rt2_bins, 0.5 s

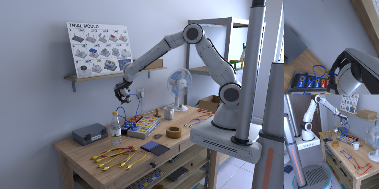R 726 136 221, 2 -30 -95, 100 -8 5, 0, tips 21 52 152, 26 81 156, 9 64 89, -14 61 79, -31 59 72. Base. Camera -311 1085 641, 65 -71 -25, -74 -67 0

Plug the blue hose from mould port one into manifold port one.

0 140 126 98 96 151 184 255 128 128 128 128 128 128 128 128 128 128 128 128 128 128 128 128 128 128
